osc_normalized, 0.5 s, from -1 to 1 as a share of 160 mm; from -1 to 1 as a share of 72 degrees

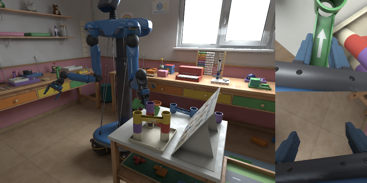R 453 -430 54, 53 -31 -79, 42 -72 56, 94. L 390 482 100, 16 24 -96, 68 68 28, 34. Base. Camera 1299 874 543, -85 -42 -32, -45 89 0

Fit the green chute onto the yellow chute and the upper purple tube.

[0.000, 0.000, 0.000, 0.000, 0.000, 0.000, -1.00, 0.374, -0.092, 0.124, -0.153, -0.186, 0.546, 1.00, 0.000, 0.000, 0.000]
